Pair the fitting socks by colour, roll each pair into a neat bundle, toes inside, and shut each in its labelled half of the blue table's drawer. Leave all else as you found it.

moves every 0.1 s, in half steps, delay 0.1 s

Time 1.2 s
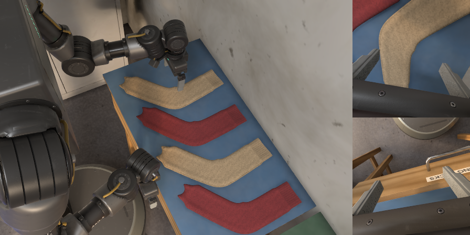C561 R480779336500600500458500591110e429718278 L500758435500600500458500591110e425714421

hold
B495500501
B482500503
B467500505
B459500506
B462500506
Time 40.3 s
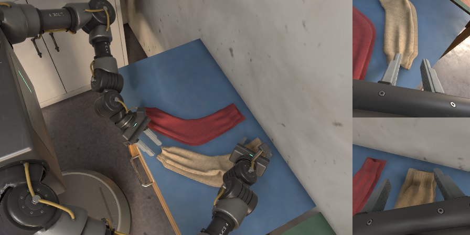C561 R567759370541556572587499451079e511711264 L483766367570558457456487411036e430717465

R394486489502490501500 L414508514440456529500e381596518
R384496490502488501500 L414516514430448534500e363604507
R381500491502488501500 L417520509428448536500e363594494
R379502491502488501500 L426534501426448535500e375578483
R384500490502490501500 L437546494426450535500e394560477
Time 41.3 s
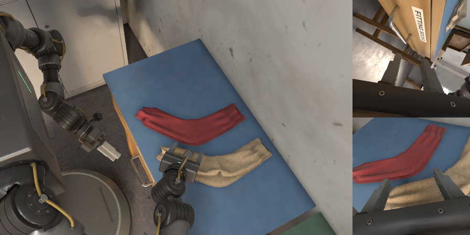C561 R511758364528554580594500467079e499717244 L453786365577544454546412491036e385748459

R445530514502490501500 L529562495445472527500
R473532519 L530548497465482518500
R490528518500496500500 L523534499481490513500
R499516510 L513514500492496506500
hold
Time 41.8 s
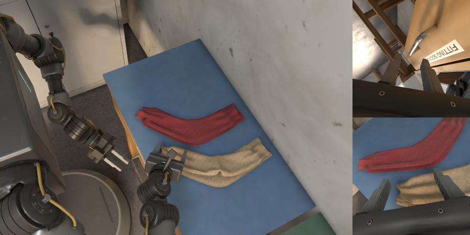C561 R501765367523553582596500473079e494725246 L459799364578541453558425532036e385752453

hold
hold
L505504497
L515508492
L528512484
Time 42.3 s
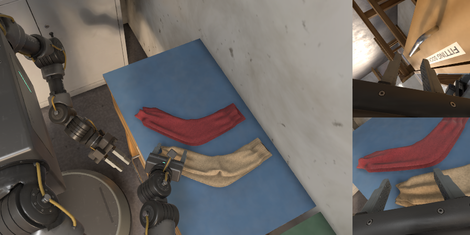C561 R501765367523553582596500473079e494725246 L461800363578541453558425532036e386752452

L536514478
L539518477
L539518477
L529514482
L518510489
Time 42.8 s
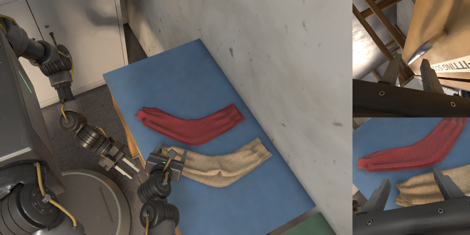C561 R501765367523553582596500473079e494725246 L470804358578540453558425532036e393754445

L510504495
hold
L500500500
hold
L500500500502500501464
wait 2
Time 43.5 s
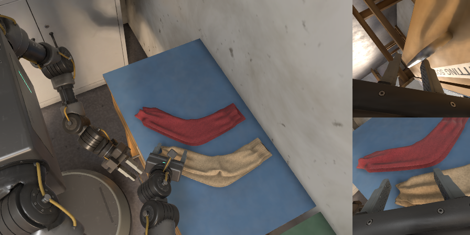C561 R501765367523553582596500473079e494725246 L471804357578541453558425532036e394754444

hold
hold
hold
L494502498
L485502493
L473502487
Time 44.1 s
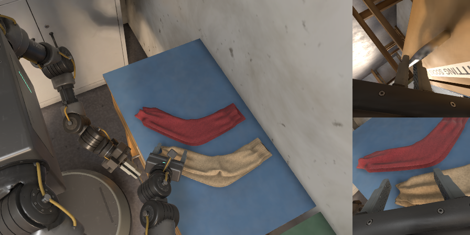C561 R501765367523553582596500473079e494725246 L472804357578541453558425532010e394754444

L451502476
L433502466
L417502457498500499500
L410502452
L409502450
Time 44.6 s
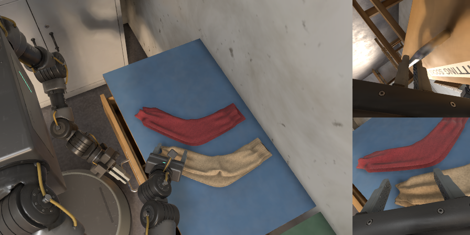C561 R501765367523553582596500473079e494725246 L458804350579541454558424531010e383759438

L409502450497502503500
L409500450496502505500
L409500450
L416500454
L426498457
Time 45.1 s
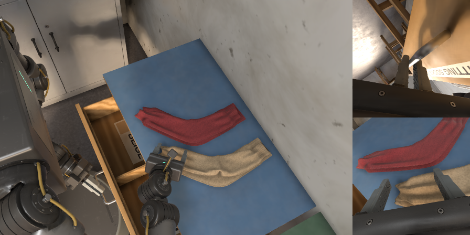C561 R501765367523553582596500473079e494725246 L436804338578542453559426532010e367762429

L441498467
L462498475
L480498485
hold
R500500500
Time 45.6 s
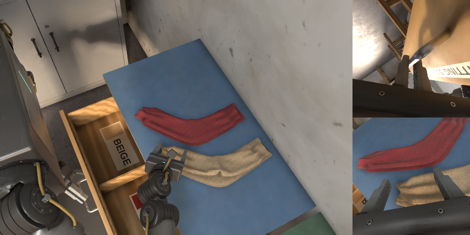C561 R501765367523553582596500473079e494725246 L425804333578542453559426532010e361763425

hold
R500500500
R504506499
R509514497502498501500
R514526496502496501500
R519536493501496498500
R519538493501496498500
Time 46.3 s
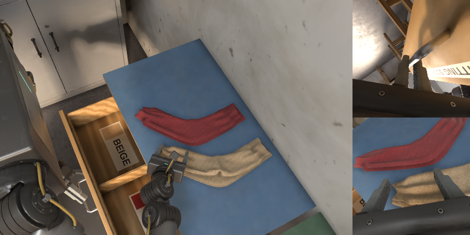C561 R503769367521553582597500475079e493725245 L425804333578542453559426532010e361763425

R516536495500496500500
R509530497
R503524499
R500516500
R501510498
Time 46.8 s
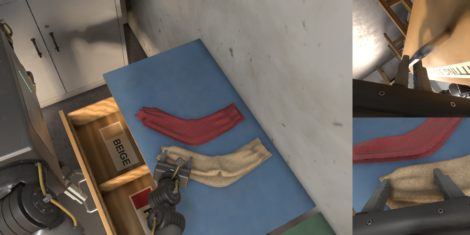C561 R506776366520552583597500477078e492727246 L425804333578542453559426532010e361763425

R501510498500500500490
R501510498497500501490
R501510498497500501490
R500510500497500501490
R498510499497500501490
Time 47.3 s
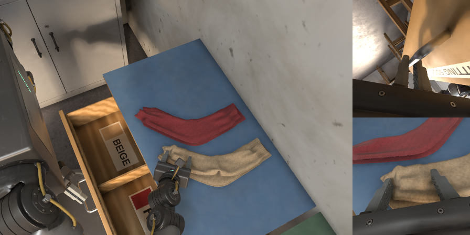C561 R507777366520551584597500477064e492727246 L425804333578542453559426532010e361763425

R498510499497500501490
R499510497497500501490
R499510497496500501490
R499510497496500501490
R498510499497500501490
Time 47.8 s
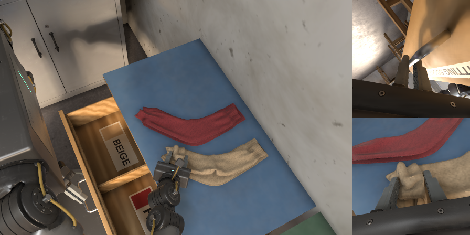C561 R506777366520551583597500477041e492727246 L425804333578542453559426532010e361763425

R499510497497500501490
R499510497497500501490
R499510497497500501490
R499510497497500501490
R501510498496500501490
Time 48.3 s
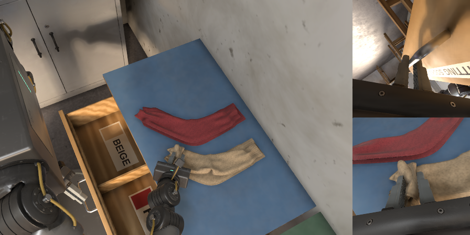C561 R506776366520551584597500477017e492728246 L425804333578542453559426532010e361763425

R501510498496500501491
R499510497497500501493
R499510497497500503495
hold
R501504498
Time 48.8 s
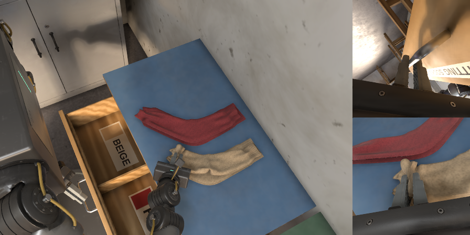C561 R507777366520551583597500476008e492727246 L425804333578542453559426532010e361763425

R503498497
R508484496
R510470495
R512462495
R512462495
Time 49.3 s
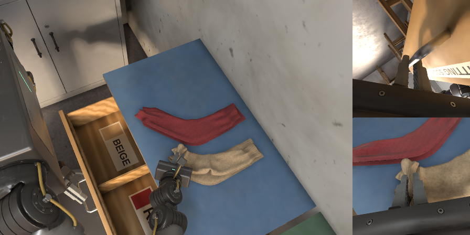C561 R508772366520553583597500476008e494724245 L425804333578542453559426532010e361763425

R510472495
R505480497
hold
hold
hold
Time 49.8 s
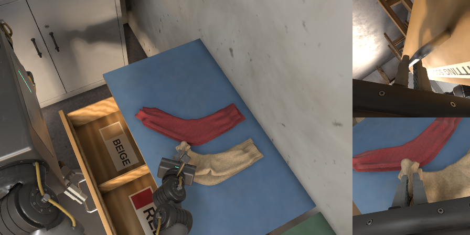C561 R510767365520553583597500476008e496721244 L425804333578542453559426532010e361763425

hold
hold
L500500500500500500500
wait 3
R507490498507498498500 L500500500500500500523
R514478496513494498500
R526462491525492495500
R535448490533488494500
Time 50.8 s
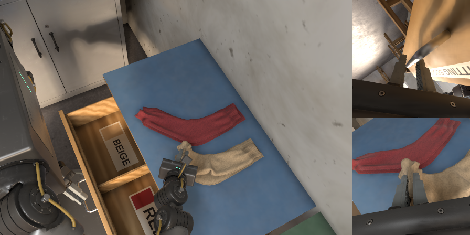C561 R512764365518547586598501479008e495720241 L425804333578542453559426532032e360763425

R542438488540486494500
R544430487544486495500 L498498499
R543430484544486501500 L491494503500504500500
R538436487541488511500 L481488507498506499500
R527448494533492534500 L468478515498508499500
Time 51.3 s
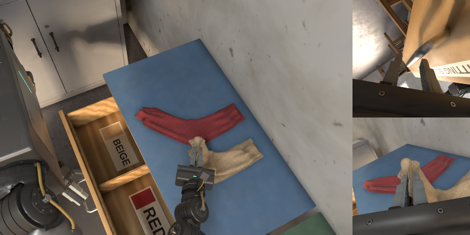C561 R523747361508513599600505491008e493718237 L424803333577542452560426531033e360762427

R515458500526494557500 L457466524500508500500
R503468505514494580500 L454444527500508500500
R496478507507494597500 L458424526500506500500
R493482508502496604500 L469408524504508495500e473482538
R493482508502496606500 L482398524508512488467e483484534
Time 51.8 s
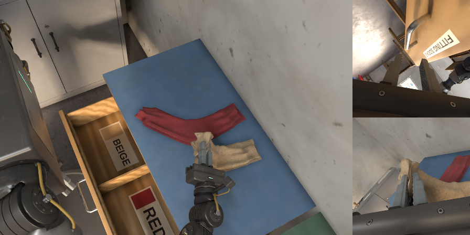C561 R525739361501500600582558499008e493720238 L414792338574542447562426528033e354758436

R493482510500494605500 L505404531516520478500e506482548
R491482510500494605500 L529418541526530466500
R493482510497494606500 L555434551532540452500
R493484508497494606500 L576448558537546445500
R495482509496494606500e504502508 L587456564538548441500e629424623
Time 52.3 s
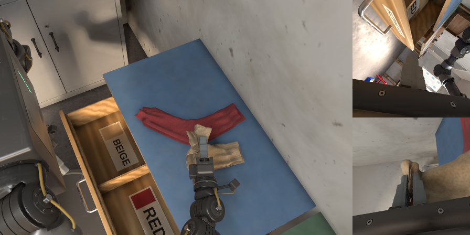C561 R523734364496500600500600500007e492721240 L417769348570536438546411500000e358753451

R493482510495494608500e506500508 L590456567537546438500e630404619
R493480510493494607500e505502510 L588458566533544435500e613390606
R491482508491494606500 L586458565531544434500
R491480508489494606500 L586458567530540434500
R491482508489494606500 L587458568528538433500
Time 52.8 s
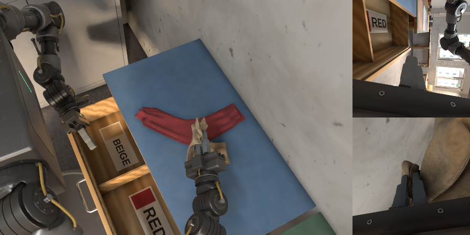C561 R521729366490501599414550491007e493723243 L442757367556522420478411460000e390723483

R491482508489494606500 L587458568524536432500e552408540
R491482508487494605500 L587458568523536430500e550418529
R491480510487494607500 L586458567519534428500e545432517
R491480510485494606500 L586458567515530427500e544446508
R491482508483494606500 L586458567512528430500
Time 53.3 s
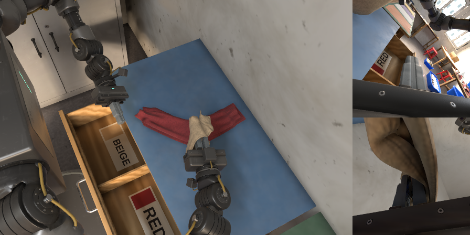C561 R519724368484501599407467485007e494725246 L462747383541511410425448459000e400706490

R493482508483494606500 L584458565508524435500
R493480508483494604500 L580462547506520447500
R493480508482494601500 L569472520505514464500
R491482508482496595500e505504516 L557478487502506480500
R494484506483496585500 L540488460501502492500
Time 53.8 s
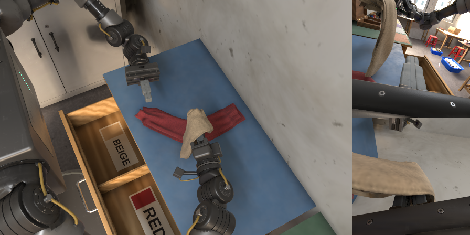C561 R517719371478500598483402496006e495728252 L484736397525502403403499475000e415698486

R494488504488496563500 L523494453
R497490503492498544500 L513498460
R497496501495498522500 L503500478
L501500492
hold
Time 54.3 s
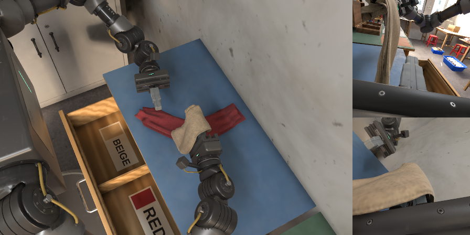C561 R516717371475500597525403506006e495729254 L489735388524502403403500476000e420699483

hold
hold
hold
hold
hold
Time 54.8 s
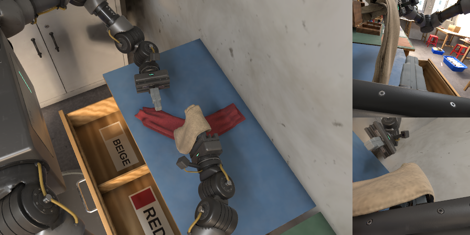C561 R516717372475500597524403506006e495729254 L489735388524502403403500476000e420699483

hold
hold
hold
L502500486
L507500466
